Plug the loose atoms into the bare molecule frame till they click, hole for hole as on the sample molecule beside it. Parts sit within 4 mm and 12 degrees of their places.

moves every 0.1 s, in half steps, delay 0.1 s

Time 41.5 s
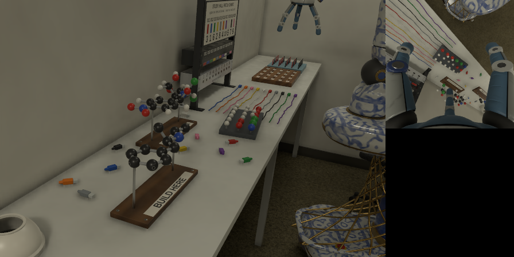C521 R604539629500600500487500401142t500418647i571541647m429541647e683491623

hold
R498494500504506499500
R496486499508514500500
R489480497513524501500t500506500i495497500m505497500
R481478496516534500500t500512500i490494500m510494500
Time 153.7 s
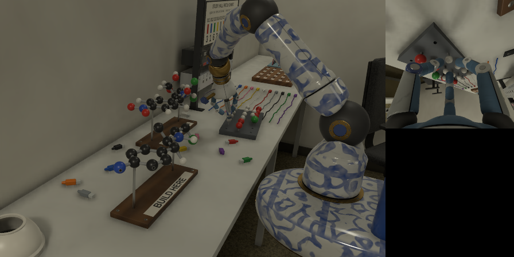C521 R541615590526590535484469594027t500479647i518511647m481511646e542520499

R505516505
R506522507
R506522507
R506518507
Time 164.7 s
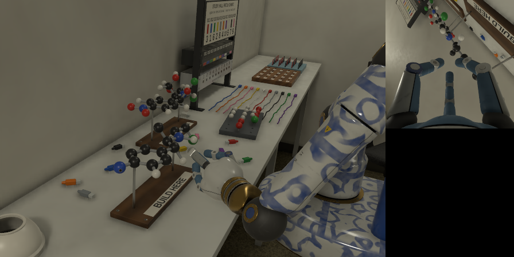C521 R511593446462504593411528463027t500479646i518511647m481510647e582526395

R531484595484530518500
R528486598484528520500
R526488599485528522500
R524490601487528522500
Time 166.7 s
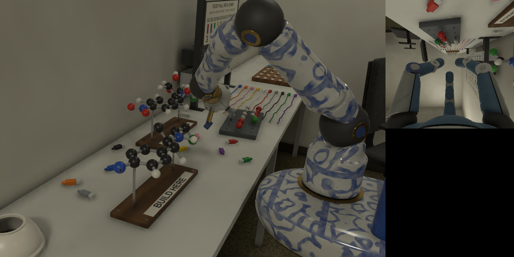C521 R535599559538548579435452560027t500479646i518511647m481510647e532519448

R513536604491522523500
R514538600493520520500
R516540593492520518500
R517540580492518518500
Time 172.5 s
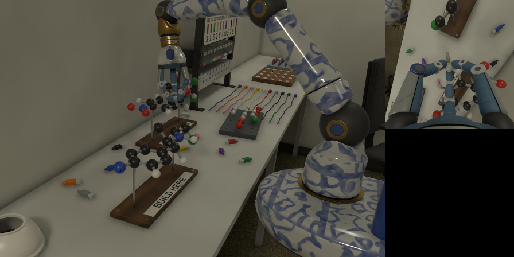C521 R490585525514592465414529541013t500485646i511506646m487507646e545516499

R449516409462482511500
R457516414465484510500
R469514423469488507500
R482512432473492507500
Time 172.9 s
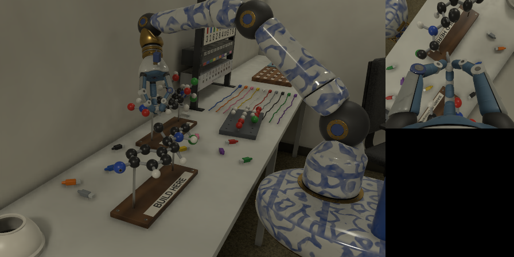C521 R479587505515581443407531520013t500485646i511506646m487507646e539524501

R496508448479494505500
R503504462486496503500
R503502479492498502500t500510495i488492493m514492492
Rt500508496i491494495m511493494
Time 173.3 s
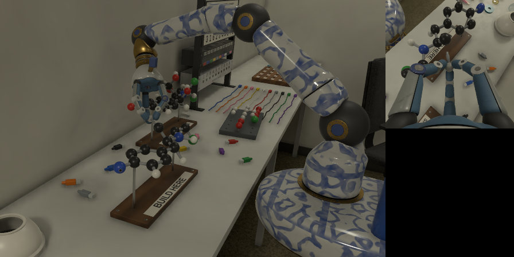C521 R477589492515571432405530510013t500485646i511506646m487507646e538525501

hold
hold
R501500494500494502500
R501500487502488501500
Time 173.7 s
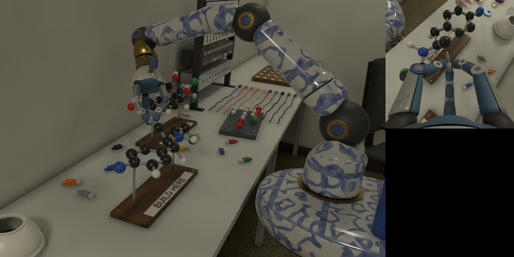C521 R477589492515570431405530509013t500485646i512506646m487507646e538525501

R503500489
R504500493
R503498495
R502498493
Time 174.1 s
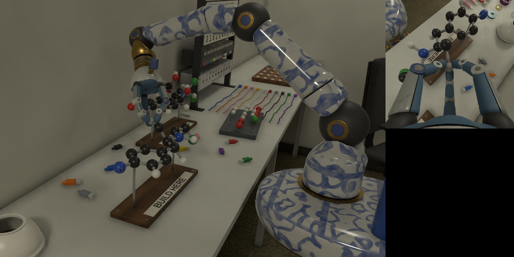C521 R478589489518571432404529505013t500485646i512506646m487507646e537524499

R504500493
R505500495
hold
hold
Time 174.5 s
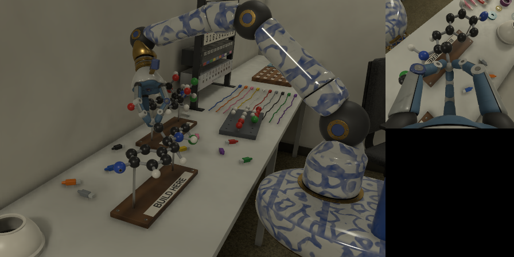C521 R479589488518571432404529505013t500485646i512506646m487507646e538523499

hold
Rt500505498i495497498m506497497
Rt500501500i499500500m501500500
Rt500499500i501500500m499500500
Rt500498500i501501500m499500500
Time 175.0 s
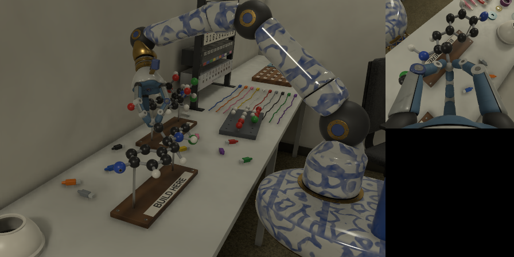C521 R479589488518571432404529505015t500484647i512507647m486508647e538523499

Rt500498499i502501499m498501499
Rt500497499i502501499m498501499
Rt500496500i503502500m497502500
Rt500498500i504503500m497502500
hold
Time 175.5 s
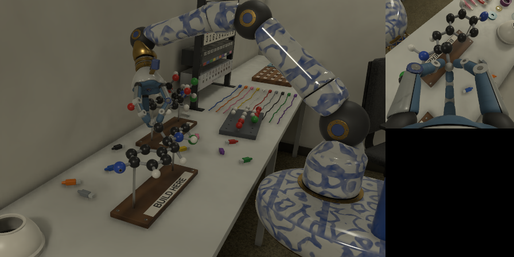C521 R479589488518571432404529505021t500480646i515508646m484509646e538523499

Rt500499500
hold
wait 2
R498492507
R497484513i501500500
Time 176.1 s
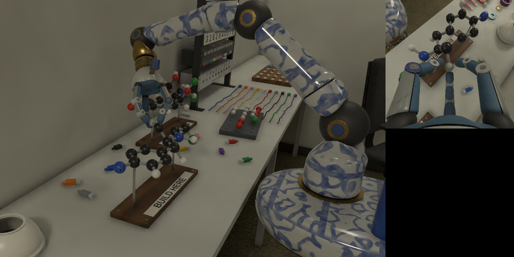C521 R479589488518571432404529505027t500478646i518511646m482510646e538523499

R495480515504498501500
R495480514510496500500
R493478506518494500500
R494476499527492500500
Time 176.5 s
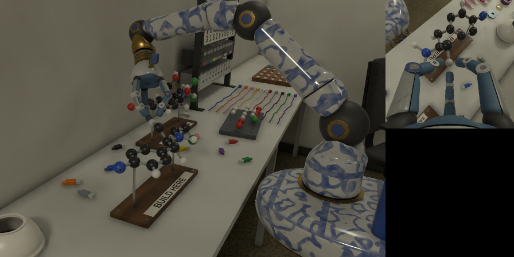C521 R478585491519574435404529504027t500478646i519511646m482510646e537524498

R496476491531490501500
R495478487535488500500
R496484484537488499500
R498486482537488499500
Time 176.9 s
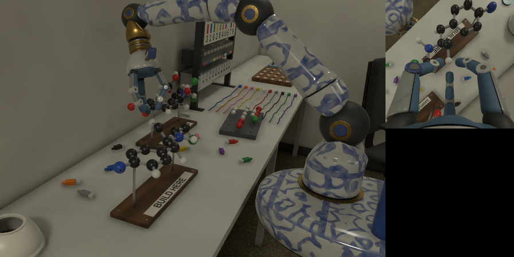C521 R477581491523586455404528504027t500478646i519511646m482510646e537519490

R498488482537488501500
R498492484535488502500
R498494482535488500500
R500496482537488499500
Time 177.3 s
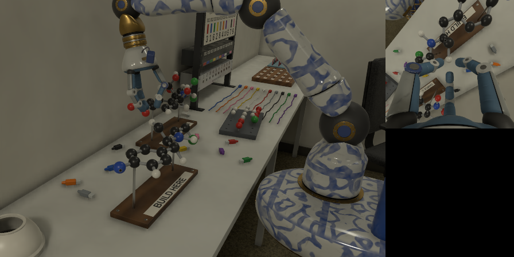C521 R476579488526595483404526502027t500478646i519511646m482510646e538514480

R500500482537488501500
R502502483537490501500
R503504485537490501500
R502506483535488502500
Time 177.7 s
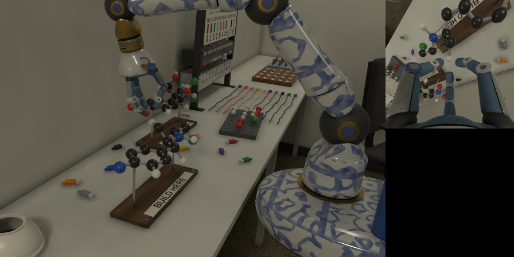C521 R476579485526596512403526502027t500478646i519511646m482510646e540510470

R504508483535488502500
R505510486537490501500
R503512489535492500500
R504514491531492501500
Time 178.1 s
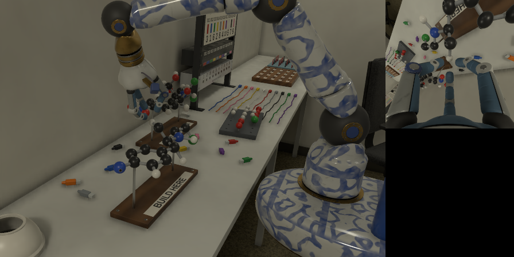C521 R477580482522589540403524500027t500478646i519511646m482510646e542509461

R505514497527492502500
R506512499521494501500
R502508500510498500500
hold
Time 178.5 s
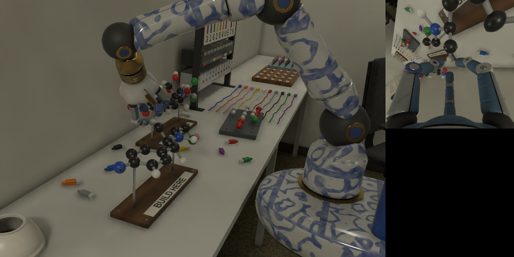C521 R478583482519579558403524500027t500478646i519511646m482510646e542509455

R500498502500500500500
hold
R500500500
R501508506
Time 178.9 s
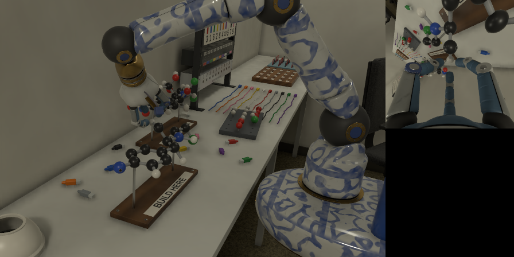C521 R478583482519578560403524500027t500478646i519511646m482510646e541509455

R505514511
R506518515
R506518515
R503516514
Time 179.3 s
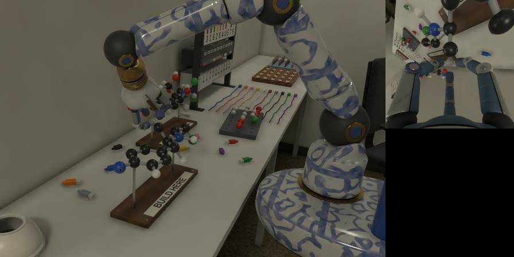C521 R478586484520578559403524500027t500478646i519511646m482510646e541509455

R502512510
R501508506
R501504504
hold
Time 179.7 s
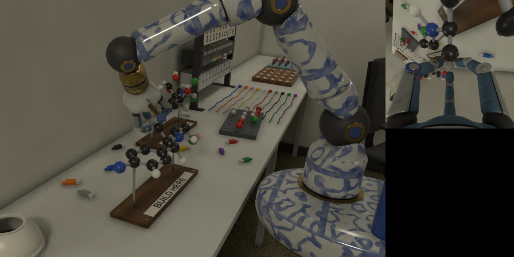C521 R479589486520578559403524500027t500478646i519511646m482510646e541509456

hold
Rt500502500i498499500m502499500
Rt500504500i496498500m504498500
hold
Rt500504500i496498500m504498500
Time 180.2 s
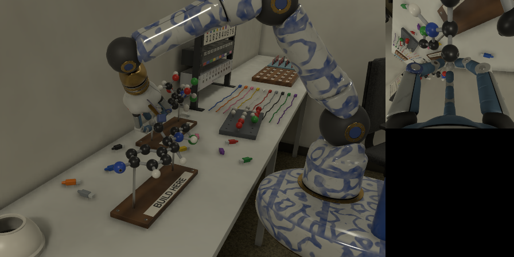C521 R479589487519578559403524500022t500481646i517509646m484509646e541509456

Rt500504500i496498500m504498500
Rt500504500m504498500
Rt500499500i501500500m502499500
Rt500503498i494497497m506497497
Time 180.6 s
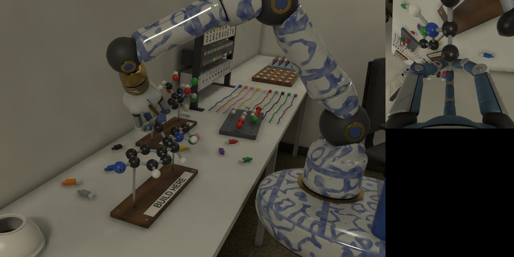C521 R479589486519578559403524500016t500484647i514508647m487508647e541509456

Rt500509496i488493493m511493493
Rt500509496
hold
hold
R496500509i490494495
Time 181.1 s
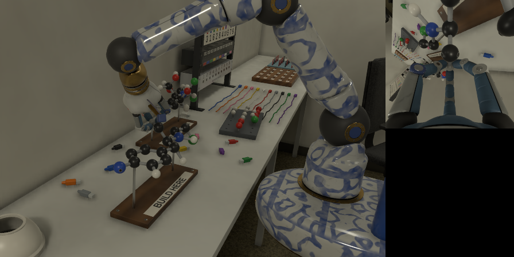C521 R479589487519578559403524500013t500485646i513507646m488507646e541509456

R490500519498500499500
R487504524491496496500
R487508522482494494500
R486514518473492492500
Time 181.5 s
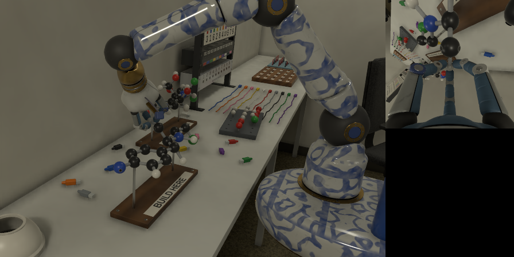C521 R477590490520580557403526498013t500485646i513507646m488507646e540510458

R485522516469490491500
R488526511469488489500
R489526507469488489500
R490526502467488490500
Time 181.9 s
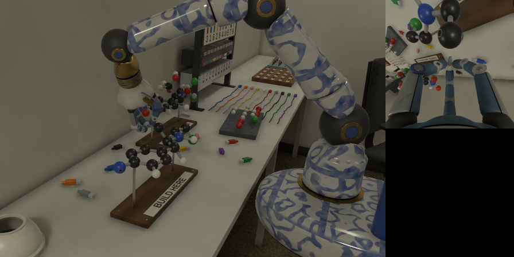C521 R474594492523589540406531485013t500485646i513507646m488507646e536513465

R494528499467486490500
R498528499467486490500
R499526494467486491500
R500526492467486491500t500508496i489493494
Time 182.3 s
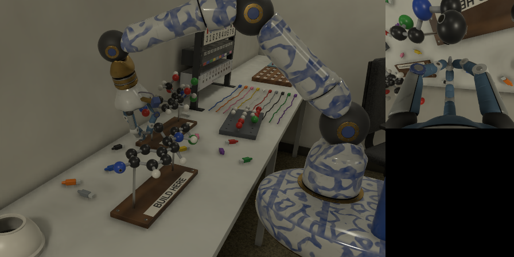C521 R473601492528594520411533468013t500485646i513507646m488507646e533518473

R502526489469486491500
R505526486467486491500
R508524484467486491500m510494494
R512522481467486491500
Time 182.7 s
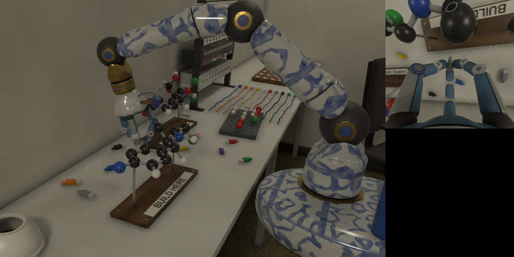C521 R473606489533594500418528450013t500485646i513507646m488507646e529523480

R515520476468488493500
R520514473468488495500t500509496i488492493m511493494
R526506471472490494500
R525496475476492495500
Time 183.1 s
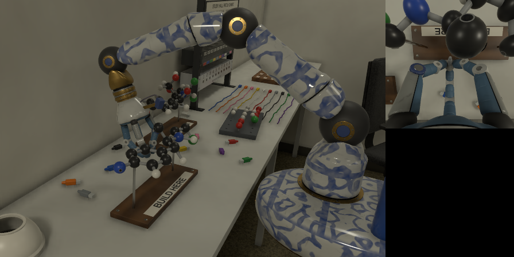C521 R477611483539590481425518436013t500485646i513507646m488507646e528527486

R521490483483494498500t500510495m512493493
R513492493491498498500i487492492
hold
R500498500i487491492m513492492
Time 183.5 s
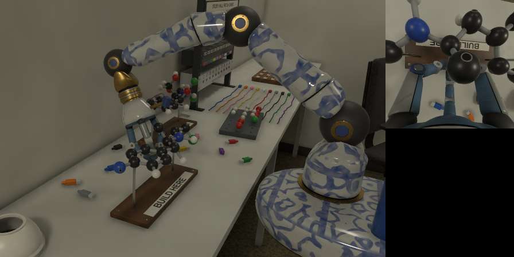C521 R481609479542586471428512431013t500485646i513507646m488507646e530527489

Rt500511495
R502498500499498502500i486491492m514492492
R502494500498498507500
R504490499498498511500
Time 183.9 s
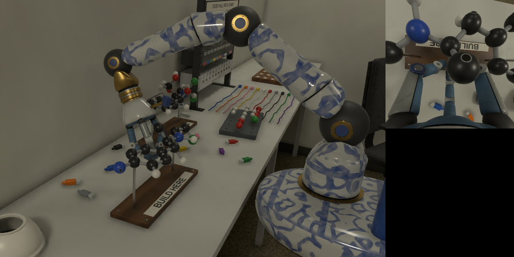C521 R481609479542586471429511431013t500485646i513507646m488507646e530526489

R504490499
R504492499
R504494499
R504494501
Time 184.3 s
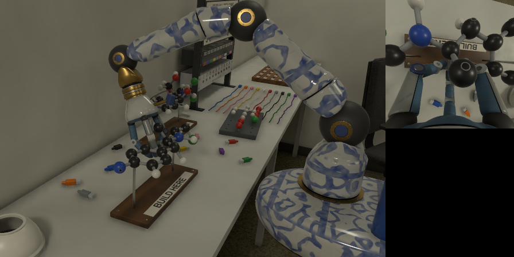C521 R482607478538588471429507430013t500485646i513507646m488507646e533523489

R504494501
R504494499
hold
hold
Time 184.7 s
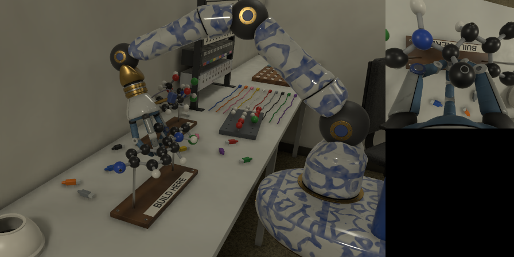C521 R483606478538588470429507430013t500485646i513507646m488507646e534522489

R500498500
hold
R502498500t500515492i481488488m518489488
R506492499t500527483i469481473m531482474
R512486499t500535472i460476457m540477457
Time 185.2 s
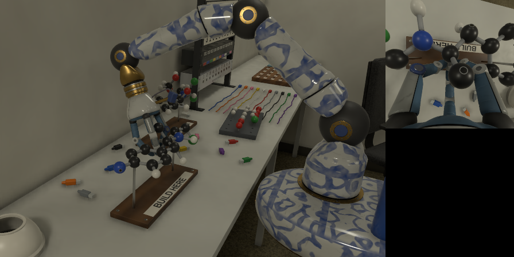C521 R483606478538588471429507430012t500486646i512507646m488507646e534522489

R514484499m541476456
R514482499t500532474i464478461m542475452
R514486497t500526479i465478460m543475452
Rt500526480
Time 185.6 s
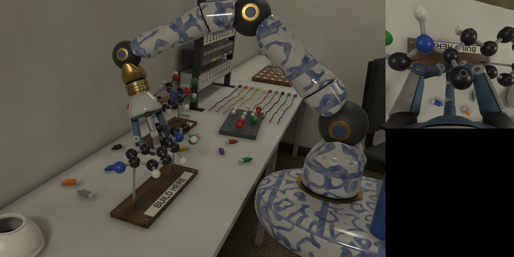C521 R484605478537588471429507430006t500493641i507506644m486509647e536520489

hold
hold
R507492496
R503496497
R500500498
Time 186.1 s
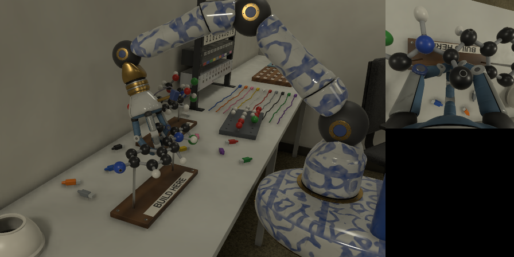C521 R484605478538588471429507430006t500494641i507506644m486509647e536520489

R498504499
R498504499
R498504499
hold
hold
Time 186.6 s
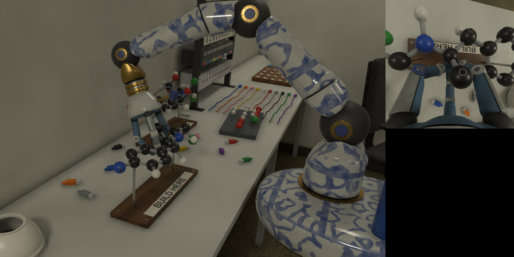C521 R484605478538588471429507430006t500493641i508506644m486509647e535521489

R500502498t500514491i478487483m527484481
R500498500t500501500i499500500m501500500
Rt500499500i501500500m499500500
Rt500498500i501501500m499501500
Rt500498499i501501499m499501499
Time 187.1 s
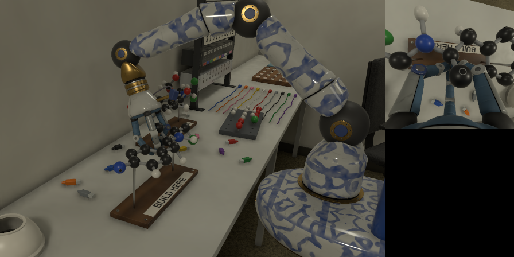C521 R484604478538588471429507430010t500491642i509507645m484510648e535521489

Rt500498500i502501499m499501499
Rt500497500i503502499m498501499
Ri502501500
R499492502
R493484506t500498501i502501501m498501500
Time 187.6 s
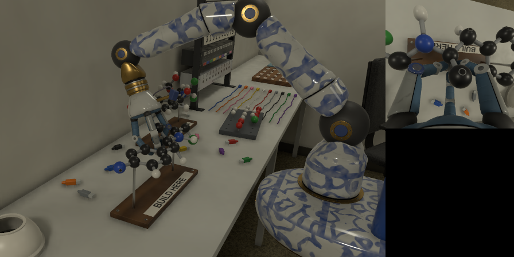C521 R484604478538588470429507430016t500488641i512508644m482511647e535521489

R491480506502502500500t500496503i504502502m499500500
R491482506504506499500t500494504i505502502
R490484509510514498500t500494504
R484486512516522496500t500495502i503501501
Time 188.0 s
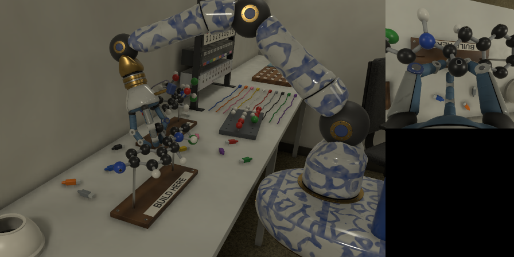C521 R482600480537588471426509433023t500483645i516510645m481511647e535521488

R478484520521528495500
R473480531525534494500
R476476545526536496500
R483474558526536496500
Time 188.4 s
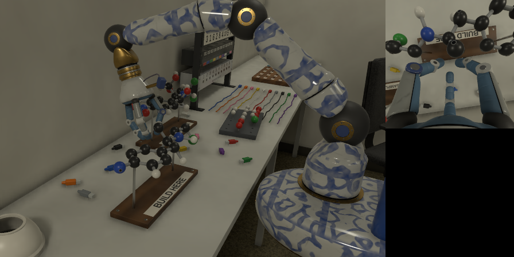C521 R477596486535591478414522454027t500479646i518511646m481511647e533522486

R499474572528534495500
R512474584528534497500
R529474594526534498500
R543476603526534498500
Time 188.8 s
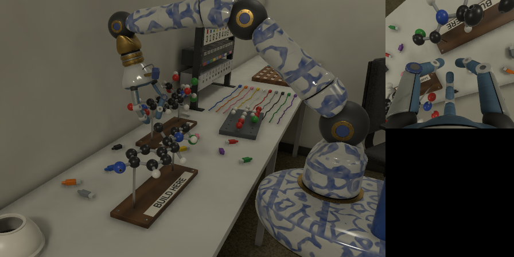C521 R477591503532594488406530484027t500479646i518511646m481511647e533522487

R556482606526532498500
R564484604524530498500
R569490601523528501500
R575494599523524501500
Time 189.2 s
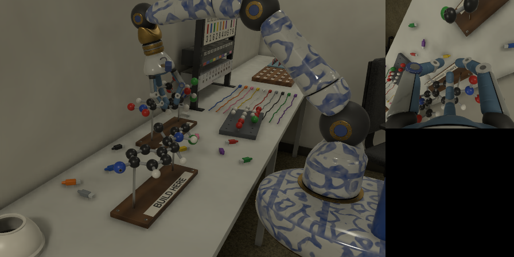C521 R490587526532595497406532514027t500479646i518511646m481511647e540516491

R579498596520524499500
R578502594521524501500
R580508592521522501500
R583512589521522501500
